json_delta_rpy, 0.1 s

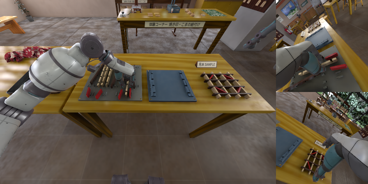R 593 -447 241, 0 0 -100, 100 0 0, 119, tips 21 -14 152, 30 130 154, 6 130 155. L 608 84 25, 0 0 -100, -15 99 0, 2, tips 21 -42 154, 24 -73 155, 8 -55 92. Base. Head 3 52. Camera 250 4 421, 61 3 -79, 4 -100 0

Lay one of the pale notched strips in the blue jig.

{"left": {"grip": 0.00, "index": {"index_x": 0.9, "index_y": 3.0, "index_z": 0.1}}}
